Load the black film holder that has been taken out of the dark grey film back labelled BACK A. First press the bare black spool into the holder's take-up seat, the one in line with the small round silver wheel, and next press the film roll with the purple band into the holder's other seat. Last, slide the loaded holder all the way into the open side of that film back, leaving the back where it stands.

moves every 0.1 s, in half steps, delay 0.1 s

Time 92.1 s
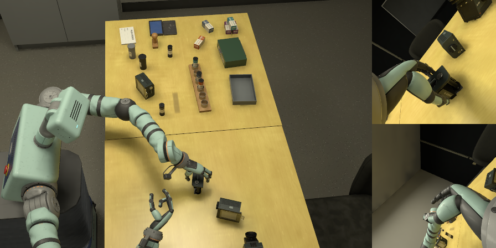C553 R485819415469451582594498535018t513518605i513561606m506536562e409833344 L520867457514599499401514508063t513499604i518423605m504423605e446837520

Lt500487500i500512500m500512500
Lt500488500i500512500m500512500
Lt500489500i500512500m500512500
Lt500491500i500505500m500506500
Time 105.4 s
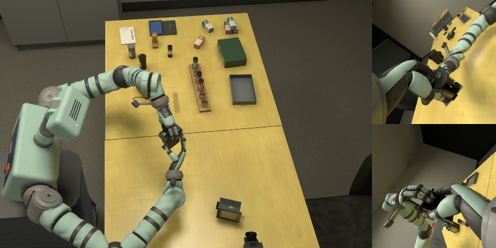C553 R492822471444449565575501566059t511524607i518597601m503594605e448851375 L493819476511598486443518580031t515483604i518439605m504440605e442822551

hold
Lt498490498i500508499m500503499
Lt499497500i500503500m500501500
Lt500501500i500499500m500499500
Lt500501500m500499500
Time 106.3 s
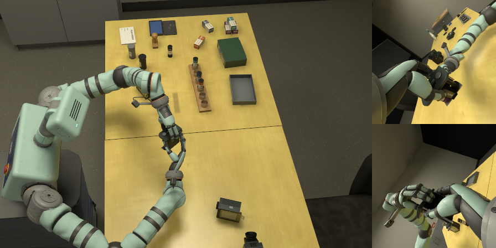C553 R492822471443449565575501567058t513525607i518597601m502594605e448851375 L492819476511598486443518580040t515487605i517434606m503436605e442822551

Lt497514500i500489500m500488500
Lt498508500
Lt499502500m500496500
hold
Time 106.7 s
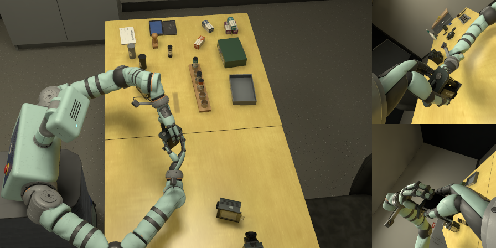C553 R492822471443449565575501567058t513525607i518597601m502594605e448851375 L492819476511598486443518580062t513499605i517424606m503425605e442822551

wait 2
L496490502
L496482502
L496470502
L496460505
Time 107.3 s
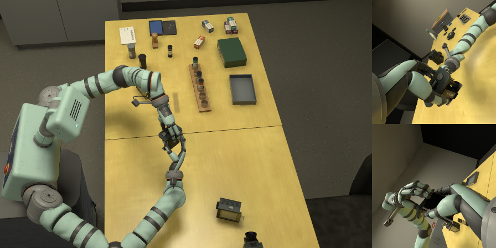C553 R492822471443449565575501567058t513525607i518597601m502594605e448851375 L492817476511598486443518580062t513498605i517424606m503424605e442820550

L492454514
L488452525
L484454534
L483458539
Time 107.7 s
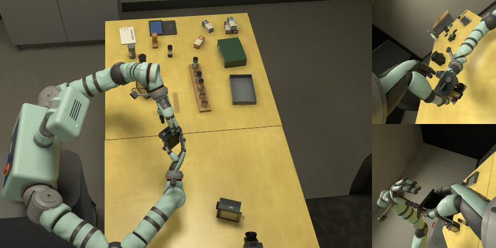C553 R492822471443449565575501567058t513525607i518597601m502594605e448851375 L491807480511598486443518580062t513498605i517424606m503424605e440814550

L485468531
L490478519
R498496501 L494488510
hold
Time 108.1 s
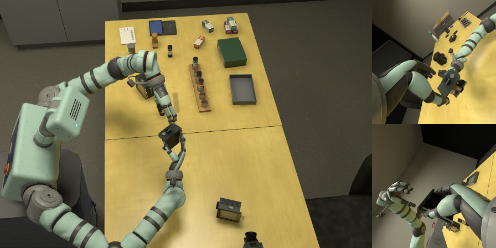C553 R492822471443449565575501567058t513525607i518597601m502594605e448851375 L489802485511598486443518580062t513498605i517424606m503424605e438812553

hold
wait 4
L497496499
hold
hold
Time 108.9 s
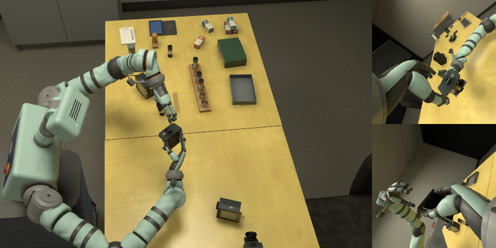C553 R492822471443449565575501567058t513525607i518597601m502594605e448851375 L489801485511598486443518580062t513498605i517424606m503424605e438811552

hold
R501496497501502502500 L497496506498498501500
R508498493503504505500 L496494514496498502500
R514500488503508510500 L494492522495496503500
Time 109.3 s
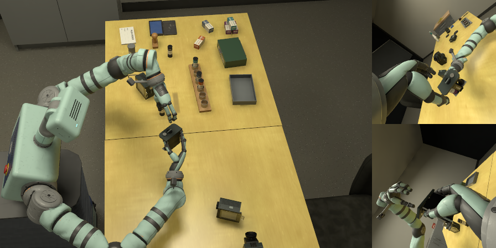C553 R493822471445447565576502565058t513525607i518597601m502594605e448851375 L489801487510598485442519579062t513498605i517424606m503424605e438812554

R519502480503512514500 L495492528493492504500
R528504473504516520500 L499494532489490506500
R535506467505518525500 L504498532489490508500
R540506464505520525500 L512506530489490508500
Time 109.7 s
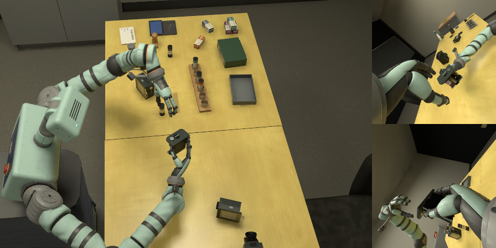C553 R501824465462438569582513557058t513525607i518597601m502595605e445853371 L489800493507597478436521574062t513498605i517424606m503424605e437813559

R542506461503522526500 L517512523488488507500
R546506459502522529500 L525518516486488508500
R546506459501522527500 L528522510488490507500
R548506458500524525500 L532524508488488507500
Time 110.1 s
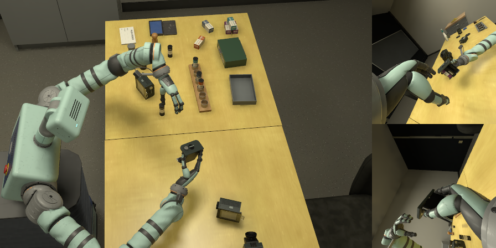C553 R511826457484433572585527544058t514525607i518597601m502595605e442854368 L494804496504595470429524567062t513498605i517424606m503424605e437817561

R549506457498526526500 L532526508488488507500
R549504457498526526500 L531526506488488507500
R548504458497524524500 L531526506488488507500
R548504458496524525500 L529524507488490507500
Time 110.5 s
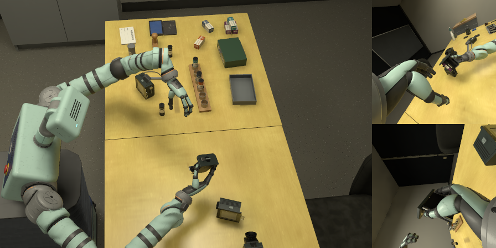C553 R523828447512433573585545527058t514525607i519597601m502595605e440854365 L502810497501592461422525558062t513498605i517424606m503424605e438822562

R548502458494524526500 L532524508488488507500
R547502461494526526500 L531526506488488507500
R547504461496526525500 L531526506488488507500
R547504461496524525500 L532526508488488507500
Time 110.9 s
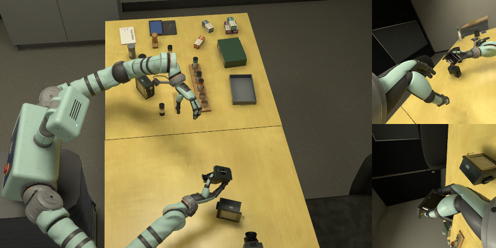C553 R535830437538441571578562510058t514526607i519597601m502595605e439852364 L509817498500588453416525548062t513498605i517424606m503424605e439827561

R547502461496524525500e517478514 L529524507488488507500
R548502462497526524500e520478519 L529526507486488508500
R548502462500526525500e522480524 L532526508488488507500
R548502462501524527500 L531524506488490507500
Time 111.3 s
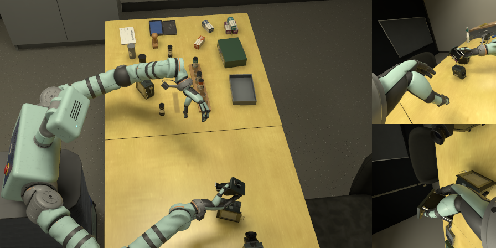C553 R549833426564454562563578493058t514526607i519597601m502595605e443847367 L518824499499583444410524537062t513498605i517424606m503424605e441832560

R549504464500524525500 L529526507488488507500
R548506471499522523500 L529526507487488505500
R547508478500518521500 L526524506487490505500
R547512486499512514500 L522520506491490505500
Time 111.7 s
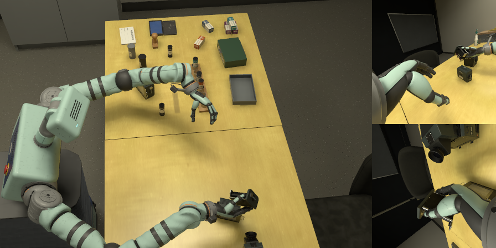C553 R560836419579466551548587486058t514526607i519597601m502595605e446844371 L525829500500577436407523528062t513498605i517424606m503424605e442835558

R543516495497506511500 L516514505493492504500
R534516504497502506500 L511508503495496503500
R525514509497500504500 L505502502496496502500
R516510507498498501500 L498498501
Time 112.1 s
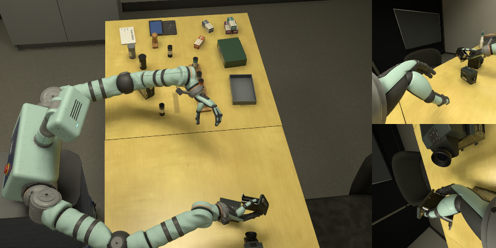C553 R570841418583473549540590483058t514526607i519597601m502595605e453842383 L529833501500574432405520522062t513498605i517424606m503424605e443837556

R508504507
R502498504 L496496500
R496496502500500500500
R495496503
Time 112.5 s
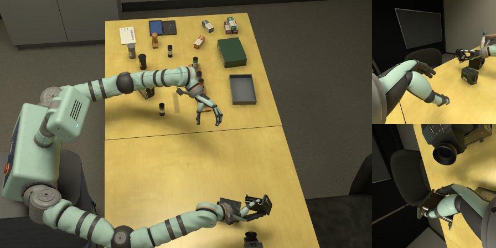C553 R572842418582473550540590482058t514526607i519597601m502595605e454843386 L529833501501574432404520521062t513498605i517424606m503424605e443837556

hold
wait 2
R492494502
R492492502
hold
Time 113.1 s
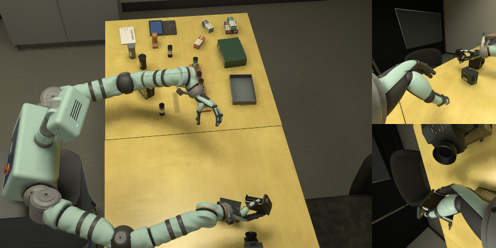C553 R572842418582473550540590482058t514526607i519597601m502595605e454842386 L529833501501574432404521521062t513498605i517424606m503424605e443837556

hold
hold
R494504501
R495514503498498501500
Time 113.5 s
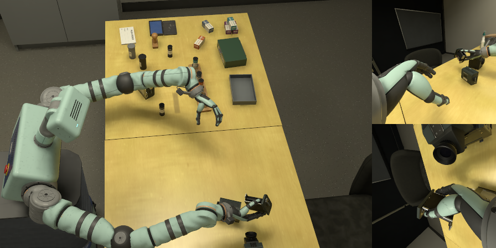C553 R572842418582473550540590482058t514526607i519597601m502595605e454842386 L529833501501574432404521521062t513498605i517424606m503424605e443837556

R497528504497498504500
R499540503497498504500
R499546503497496504500
R497546504498496505500
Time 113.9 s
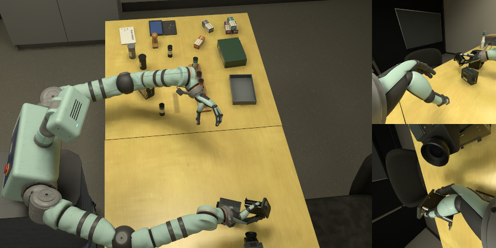C553 R573850419582476552538591482058t514526607i519597601m502595605e455845387 L529833501501574432404521521062t513498605i517424606m503424605e443837556

R495542503499496507500
R495538503500496509500
R493532504500496509500
R492522502499494507500
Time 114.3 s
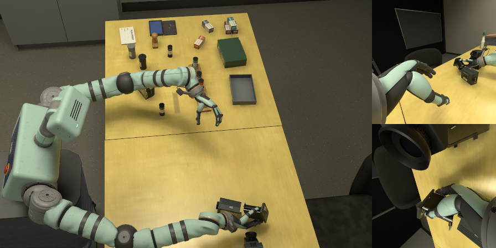C553 R573862419581482555533593483058t514526607i519597601m502595605e456850390 L529833501501574432404521521062t513498605i517424606m503424605e443837556

R490512503498496505500
R490504503499498503500
R492500502
hold
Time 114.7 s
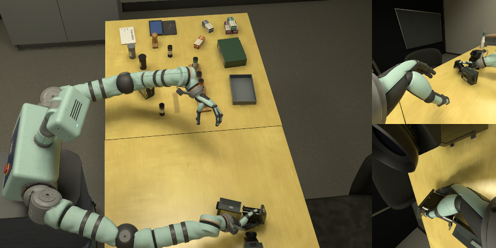C553 R573865419580484557531594483058t514526607i519597601m502595605e456850391 L529833501501574432404521521062t513498605i517424606m503424605e443837556

hold
hold
R489494501499500503500
R485498501500500504500
R481500503500498504500
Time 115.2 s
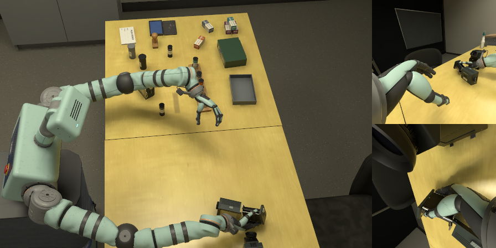C553 R573865420580485557530594483058t514526607i519597601m502595605e456850391 L529833501501574432404521521062t513498605i517424606m503424605e443837556

R481500506498496505500
R481498506498494505500
R481498506500494504500
R482498505499494503500
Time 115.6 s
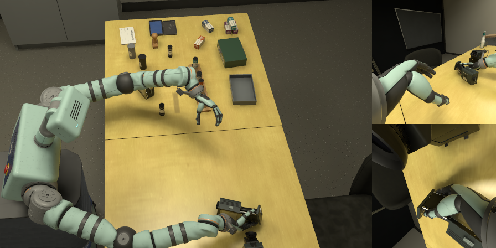C553 R570866420580489560526595483058t514526607i519597601m502595605e455850388 L529833501501574432404521521062t513498605i517424606m503424605e443837556

R484498504497494504500
R484498504
R484498504499496503500
R489498504
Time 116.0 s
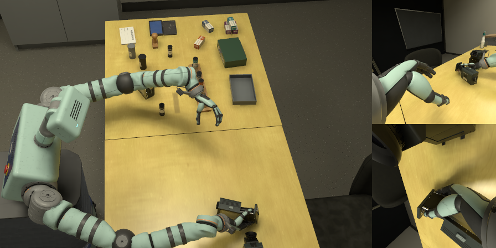C553 R567867421577491563524596484058t514526607i519597601m502595605e454850385 L529833501501574432404521521062t513498605i517424606m503424605e443837556

R490496503
R492496502
hold
hold
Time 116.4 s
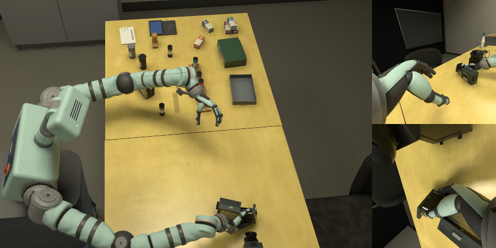C553 R566868421577492564524596484058t514526607i519597601m502595605e453850385 L529833501501574432404521521062t513498605i517424606m503424605e443837556

Rt496489500i500502499m500503500
Rt497490499i500503498m500504499
Rt498490499i501504498m500505499
Rt499488499m501503499
Rt500485498i500502499m501499499
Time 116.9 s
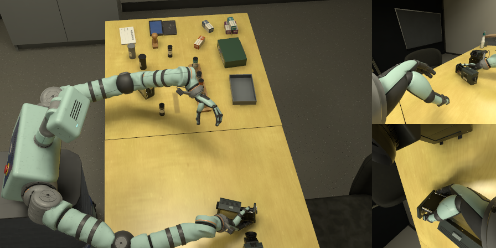C553 R566867422577492564524596484071t511516606i519599600m501599604e453850385 L529833501501574432404521521062t513498605i517424606m503424605e443837556

Rt500489499i500499501m501497500
Rm501495500
Rm500493501
Rt500499500m500493502
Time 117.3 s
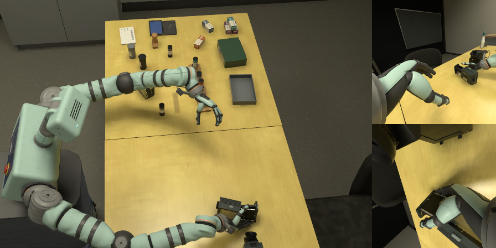C553 R566868422577492564524596484081t511504605i519599600m502597604e453850385 L529833501501574432404521521062t513498605i517424606m503424605e443837556

Rt500499500m499494503
Rm499497503
Rm500500502
Rm500505499
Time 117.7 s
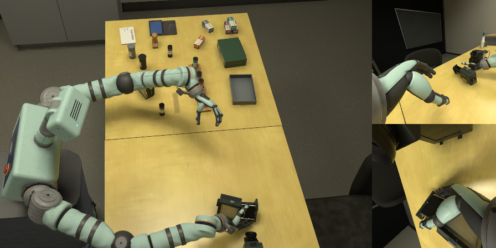C553 R566867421577492564524596484080t511503605i519598600m501592607e453850385 L529833501501574432404521521062t513498605i517424606m503424605e443837556

Rt500501500m501505498
Rt501506500
Rt501508500m501501499
Rt501508500m501501499
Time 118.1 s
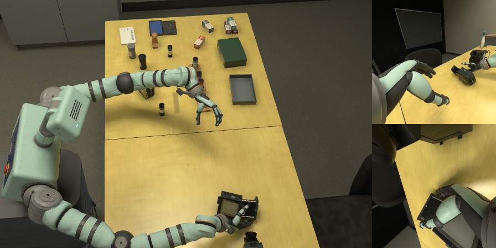C553 R566868421577492564524596484079t512506605i519598600m502596605e453850385 L529833501501574432404521521062t513498605i517424606m503424605e443837556

hold
hold
hold
hold
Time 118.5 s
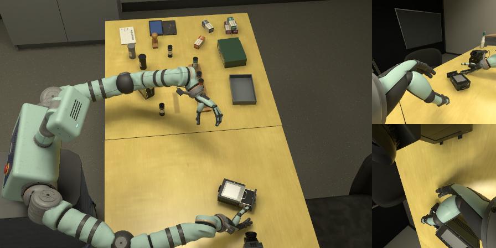C553 R566868421577492564524596484073t512512605i519598600m503597604e453850385 L529833501501574432404521521062t513498605i517424606m503424605e443837556

hold
Rt511494500m501493501
Rt511489500
Rt510489500
Rt508491499m500498500
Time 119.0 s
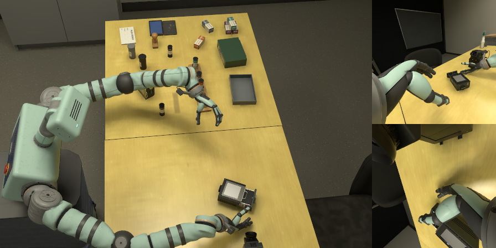C553 R566868421577492564524596484076t520507605i519598600m504592605e453850385 L529833501501574432404521521062t513498605i517424606m503424605e443837556

Rt508492499
Rt507491498
Rt506490497
Rt509493496
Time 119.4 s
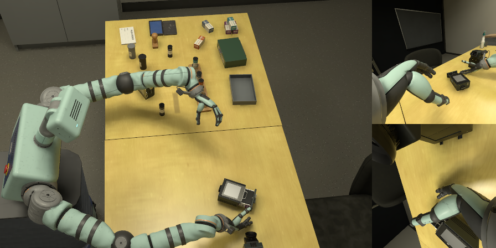C553 R566868421577492564524596484081t531494604i519598600m504590605e453850385 L529833501501574432404521521062t513498605i517424606m503424605e443837556

Rt510496496
Rt510498497
Rt507499498
Rt507500498
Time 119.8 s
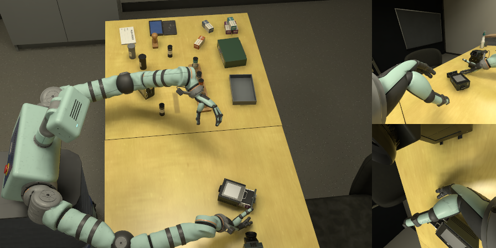C553 R566868421577492564524596484081t541488600i519598600m504590605e453850385 L529833501501574432404521521062t513498605i517424606m503424605e443837556

Rt509501497
R492490502t510501496
R490484503t510501496
R486474503496498497500t509501496
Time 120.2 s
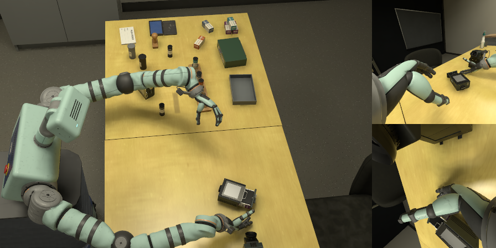C553 R566867422577492564524596484081t551489596i519598600m504590605e453850384 L529833501501574432404521521062t513498605i517424606m503424605e443837556

R482466505491496496500t509501496
R482460512485492494500t509502495
R482456517476488490500t509502494
R484456520467486486500t509502494
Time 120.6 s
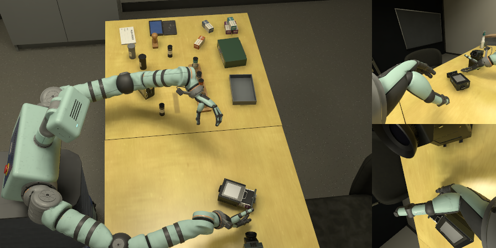C553 R563861423574494567527594478081t562491591i519598600m504590605e452847381 L529833500501574432404521521062t513498605i517424606m503424605e443837556

R486460524461482483500t507502495
R490470528456480483500t507502496
R495480528456482483500t506502495
R498492530457480480500t507502495
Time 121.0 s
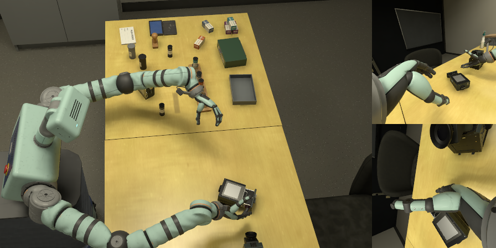C553 R561854429564509577544578455081t573493583i519598600m504590605e453839382 L529833501501574432404521521062t513498605i517424606m503424605e443837556

R499500532457480480500t506502495
R502506533456482483500t505502496
R502506533456482483500t506502493
R502508533457480480500t507503492
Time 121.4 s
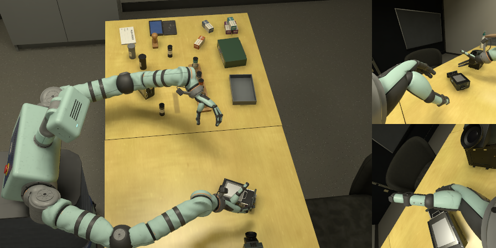C553 R562855435555525579559556441081t580495578i519598600m504590605e454838386 L529833501501574432404521521062t513498605i517424606m503424605e443837556

R503508530457480480500t506503493
R502510529456480483500t505502495
R503512526456482483500t505503494
R506514524457482480500t505503493
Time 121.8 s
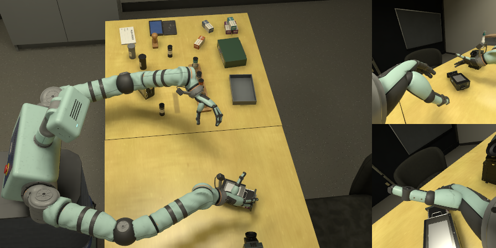C553 R563859442547547575576522439081t588499569i519598600m504590605e457837393 L529833501501574432404521521062t513498605i517424606m503424605e443837556

R508516518458482482500t505504492
R506514515462484484500t505504492
R504512511470486487500t505504491
R502508508479490491500t505504491
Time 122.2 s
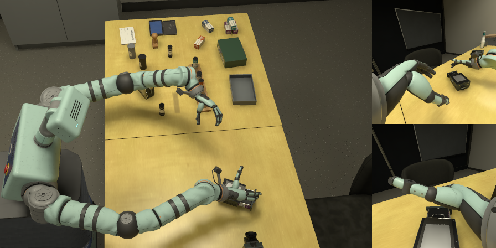C553 R566864446545563564585493447078t595504559i519598600m504590605e458838398 L529833501501574432404521521062t513498605i517424606m503424605e443837556

R498504505487494493500t504504491
R496500502494498497500t504504492
Rt503504492
R496496500500500500500t503504493
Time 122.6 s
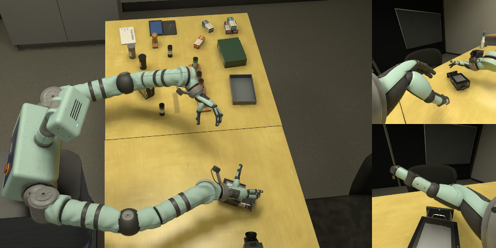C553 R567865447545566560586486452073t600508548i519598600m504590605e459838400 L529833501501574432404521521062t513498605i517424606m503424605e443837556

Rt502504492
Rt502505491
Rt502504492
hold
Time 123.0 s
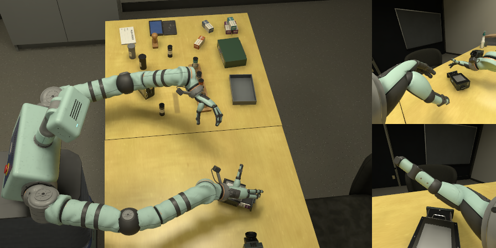C553 R567865447544566560586486452068t603513540i519598600m504590605e459838400 L529833501501574432404521521062t513498605i517424606m503424605e443837556

R493498499
hold
R495498498
hold
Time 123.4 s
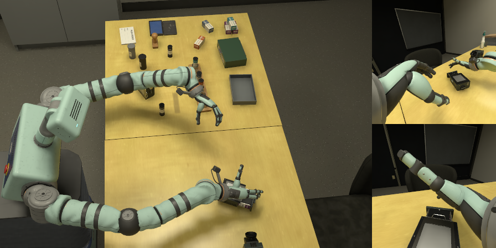C553 R567865446545566560586486452066t604516535i519598600m504590605e459838400 L529833501501574432404521521062t513498605i517424606m503424605e443837556

hold
Ri499493503
Ri499489504
Ri500488504
